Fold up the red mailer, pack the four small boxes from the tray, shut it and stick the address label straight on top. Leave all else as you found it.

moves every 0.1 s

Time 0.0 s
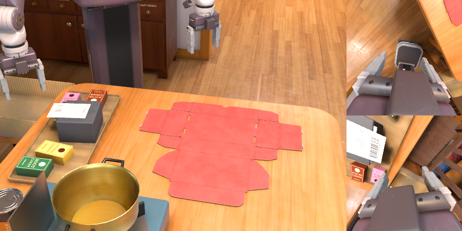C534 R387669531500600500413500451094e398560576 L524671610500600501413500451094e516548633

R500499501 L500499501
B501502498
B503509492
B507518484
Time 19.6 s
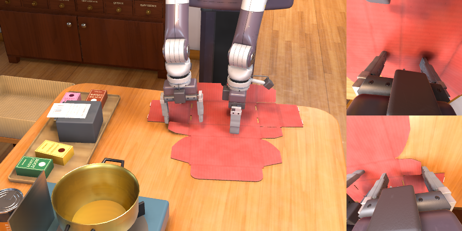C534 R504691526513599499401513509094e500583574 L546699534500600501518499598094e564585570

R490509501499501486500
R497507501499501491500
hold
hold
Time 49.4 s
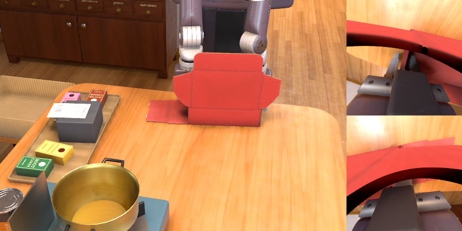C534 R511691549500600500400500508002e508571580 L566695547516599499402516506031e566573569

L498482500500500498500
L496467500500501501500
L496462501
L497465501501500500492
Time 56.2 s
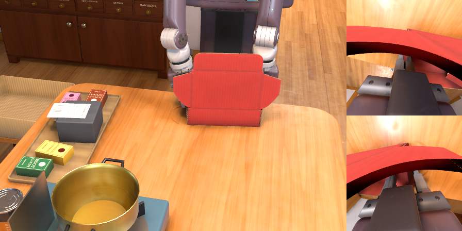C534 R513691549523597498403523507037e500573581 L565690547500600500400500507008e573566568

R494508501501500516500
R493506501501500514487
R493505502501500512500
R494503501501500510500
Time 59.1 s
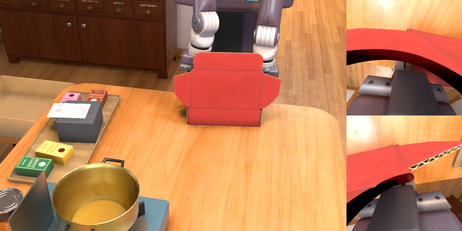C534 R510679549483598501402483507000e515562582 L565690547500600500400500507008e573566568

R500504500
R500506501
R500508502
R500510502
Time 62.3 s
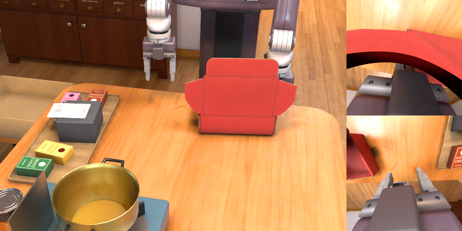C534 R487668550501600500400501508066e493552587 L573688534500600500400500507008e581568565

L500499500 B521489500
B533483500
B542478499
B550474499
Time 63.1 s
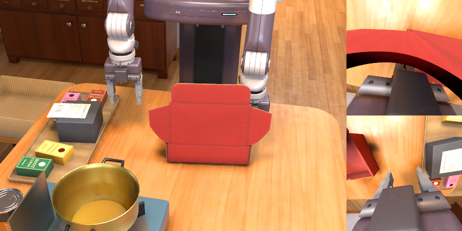C534 R461668514501600500400501508066e470552554 L547688497500600500400500507008e557568531

B554472500
B546476499
B538480499
B528486500
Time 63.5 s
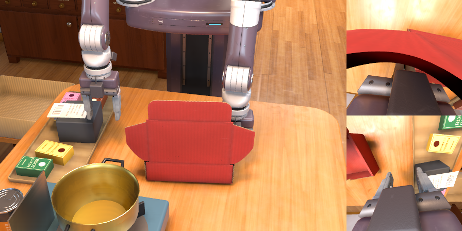C534 R449669497501600500400501508066e457551536 L535688480500600501400500507008e544568513

B518491500
hold
hold
hold
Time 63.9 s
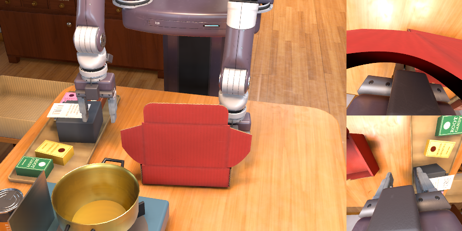C534 R448668495501600500400501508066e454551531 L534688478500600500400500507008e541568508

hold
hold
hold
hold
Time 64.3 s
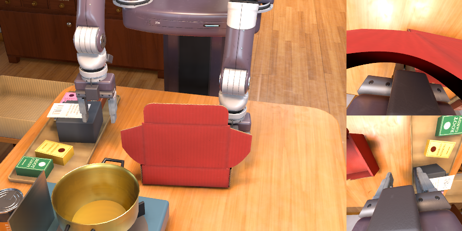C534 R447668494501600500400501508066e454552531 L533688477500600500400500507008e541568508

hold
R490500498500491500494 L501502501
R478502493500482500500 L500505501
R473504491500478500500 L500505501
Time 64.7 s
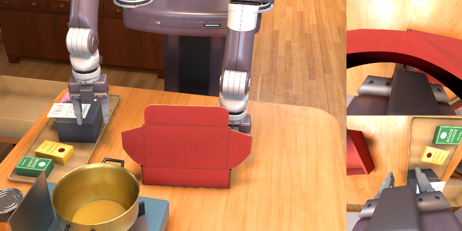C534 R443669493501600500400501496060e451553531 L534689477500600500400500507008e541569508

R473504491500477500500 L500501501500500500528
R473503492500477501500 L500499501
R474502492499478501500 L500496501
R474502491499478501500 L501479501
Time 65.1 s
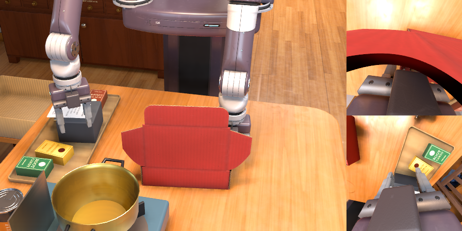C534 R430671488501600500409501460060e444558529 L533688477500600500400500507036e541569508

R474503491500478500500 L503460501499500500500
R473503492500477500500 L514456503496500500500
R473503492499477501500 L527461505492500501500
R474502492499478501500 L539468507488500501500
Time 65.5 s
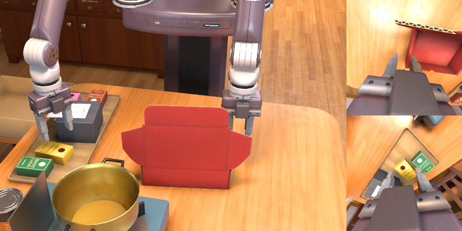C534 R419672484501600500427501432060e438563528 L541672478499600492400499507036e546554514

R475502492499478501500 L543474507486500501484
R474502491499478501500 L539478506481500501500
R474503491500478501500 L532479504476499499500
R473503491500478500500 L526480503473500499500
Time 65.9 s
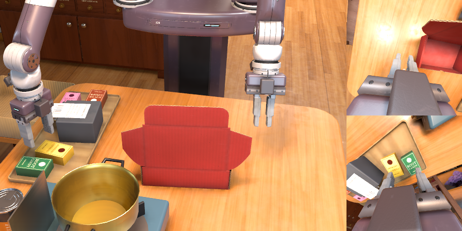C534 R408674480500600501453501412060e432570528 L556662480499593462400501507020e556543521

R474503492500478500500 L522481503473499498500
R474503492499478501500e493512499 L516483502474499497500e508506504
R476503491499479501500 L515484501473499497500
R485502495500487500500 L515484501473499497500
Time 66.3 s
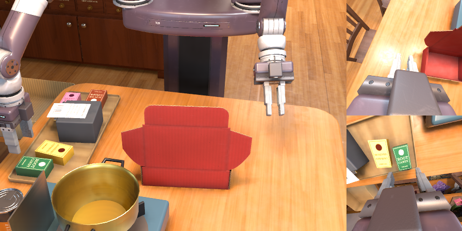C534 R398675477500600500479500402060e426578527 L562656481501575434400506505020e561544523

R495500498500495500500 L513485502474498496500
R500499501 L509491502483498497500
L504496501
hold
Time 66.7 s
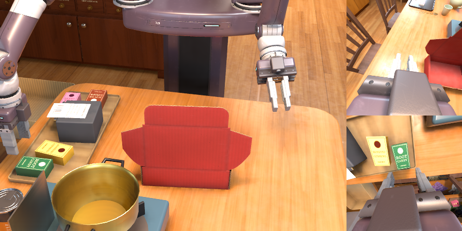C534 R397675476500600500483500401060e425580527 L565652481505557418401511501020e563551520

hold
R501516503499501501500
R501533504
R501540503500501500500
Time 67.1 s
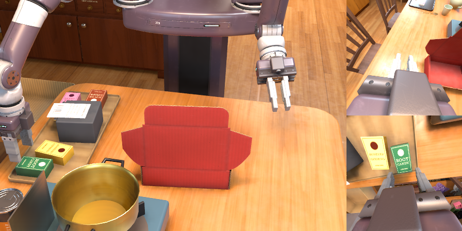C534 R397684477500600500482500402060e425584526 L565652481505557418401511501020e563551520

R500535501
R500525502
R500513501499500501497
R500505501
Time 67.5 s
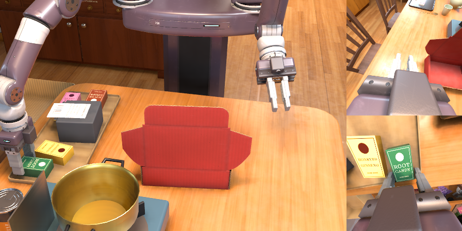C534 R397694477500600500482500402057e425595526 L565652481505557418401511501020e563551520

R501502501500500500497
hold
R501499501500500500497
hold
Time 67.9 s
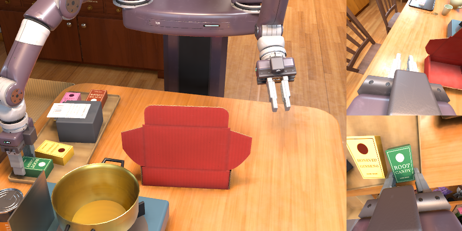C534 R397695477500600500482500402051e425596526 L565652481505557418401511501020e563551520

R501499501499500500497
hold
R500499501500500500497
hold
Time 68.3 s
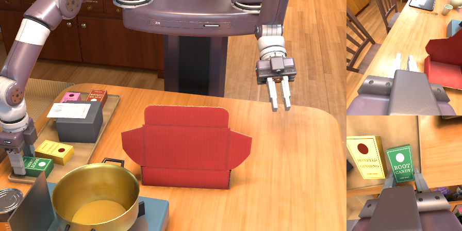C534 R397695477500600500482500402049e425595526 L565652481505557418401511501020e563551520

hold
R502471501500501500500
R507446501500504500500
R524445503499514500500
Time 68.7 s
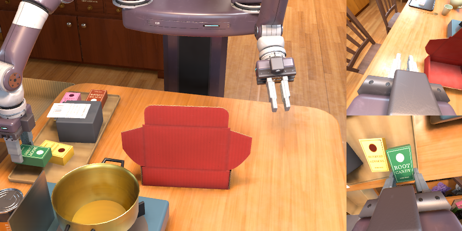C534 R398681477499600499477499403049e426584526 L565652481505557418401511501020e563551520

R543464507500525500500
R555481507500531500500
R559492507500534499500
R561498508500536499500
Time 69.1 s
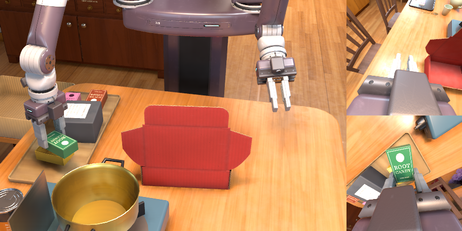C534 R420675480499600499437498422049e437567525 L565652481505557418401511501020e563551520

R560498508500536499500
R561499509500536499500
R560499508500535499500
R564499507500532499500
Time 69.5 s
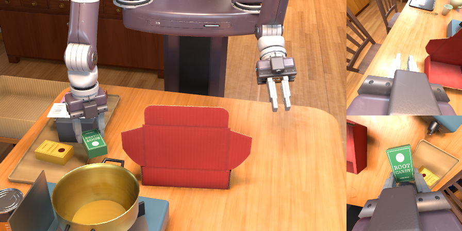C534 R446675483499600499407498464049e451561524 L565652481505557418401511501020e563551520

R568499505500529499500
R569499503500522499500
R570499501500517499500
R568500499500511498500
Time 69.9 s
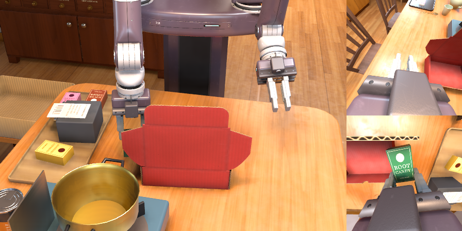C534 R474675484498600499400498493049e469560524 L565652481505557418401511501020e563551520

R569500497500509498500
R568500496500507499500
R569500497500507499500
R569500497500507499500
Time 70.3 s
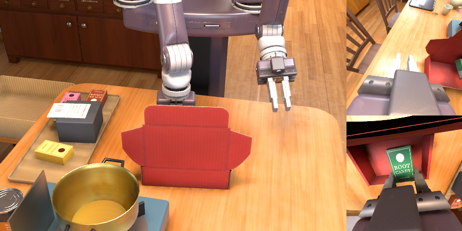C534 R499675482499600500400499502049e486564525 L565652481505557418401511501020e563551520

R565499497499507499500
R541500499
hold
R502499501
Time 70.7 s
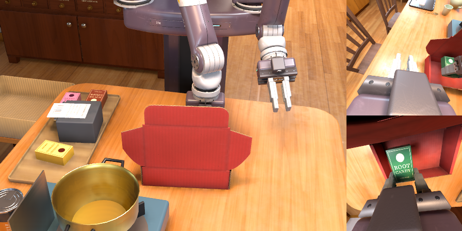C534 R517675482499600499400499508049e497568526 L566653481505557418401510501020e563551520

R499498501500500499500
hold
R500502501
R500517501
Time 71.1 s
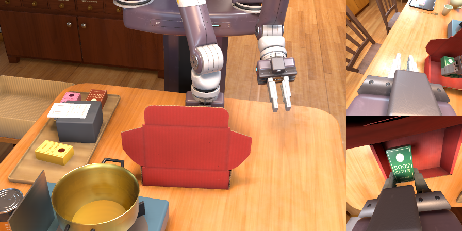C534 R517676482500600500400500508049e497569526 L565652481505557418401511501020e563551520

R499533501
R499541501
R499539501
R499528501
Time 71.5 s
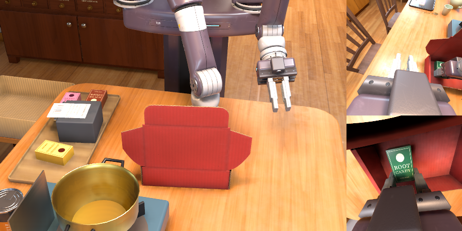C534 R517691481499600500400499508049e498581524 L565653481505557418401511501020e563551520

R499517501499500500512
R499507501
R499503502
hold
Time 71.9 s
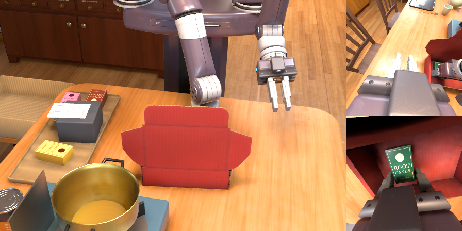C534 R517696482499600499400499508061e498586523 L565652481505557418401511501020e563551520

hold
R500499500
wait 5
R498499502
hold
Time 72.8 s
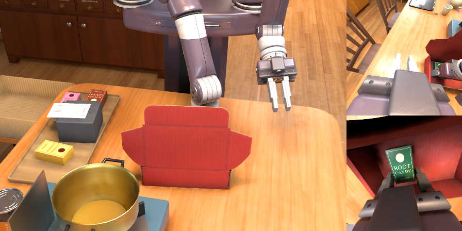C534 R517696482499600499400499508061e498586523 L565652481505557418401511501020e563551520

hold
hold
R499472500
R497448502500500500505
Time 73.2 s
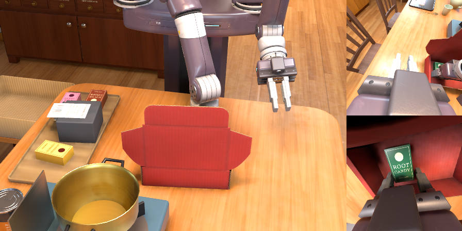C534 R516696482499600500400499508061e498582524 L565653481505557418401511501020e563551520

R487445511
R473461522
R459477531
R451492537 L499499501
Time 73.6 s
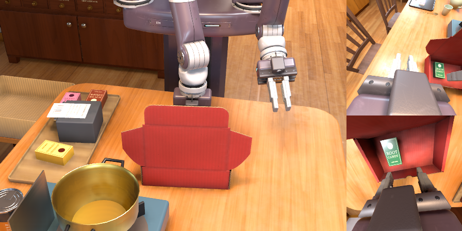C534 R507675489500600498400500508066e492562528 L565652481505557418401510501020e563551520

R447499540501501500500
R447500540
R446499540
R447499540
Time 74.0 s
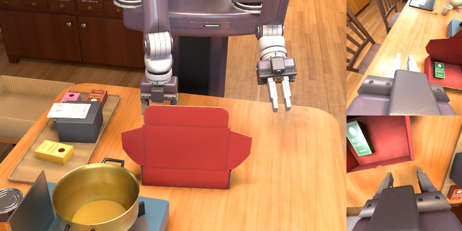C534 R485675504500600499400500509066e479553531 L565653481505557418401511501020e563551520

R446500541
R447500541
R447500541e458494503 Le500500501
R448500540e456497513 Le500500500
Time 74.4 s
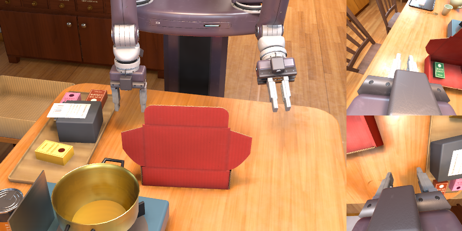C534 R463676520500600499400500509066e463550533 L565653481505557418401511501020e563551520

R447500540501501500500
R447499539
R448498539
R448499538
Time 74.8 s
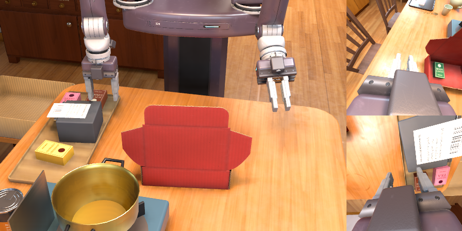C534 R441676536501600499401501510066e444549544 L565652481505557418401511501020e563551520

R447499538
R447499538
R447498539
R451498537
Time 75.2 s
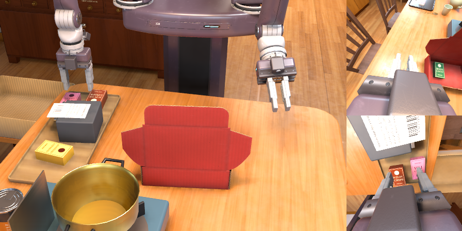C534 R422676550501600499401501510066e425550558 L565652481505557418401511501020e563551520

R468499524
hold
hold
hold
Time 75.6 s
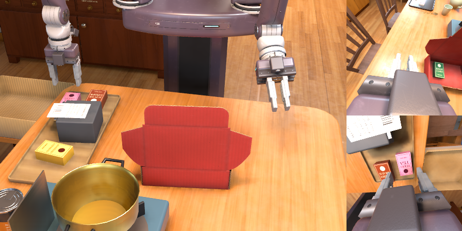C534 R411676558500600499401500510066e418550563 L565652481505557418401511501020e563551520

hold
hold
hold
R501499501
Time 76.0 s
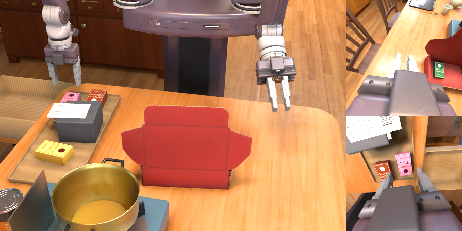C534 R411676558500600500401500510066e419550563 L565652481505557418401511501020e563551520

hold
hold
hold
R500516502500501500500
R499532503500502499500
